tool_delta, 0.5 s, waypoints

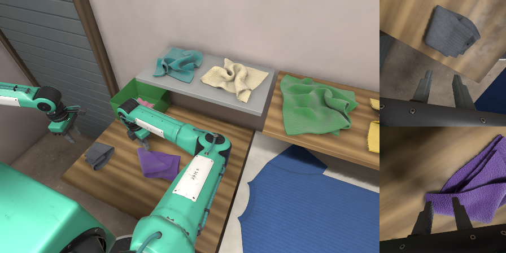R -213 747 541, 9 99 -7, 72 -12 -69, 33. L -496 673 535, 1 100 0, -8 0 -100, 35. Base. Camera 808, -1 75 66, 100 1 0

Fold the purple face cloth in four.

R498481537500500500500 L496499500500500503500 B500500500
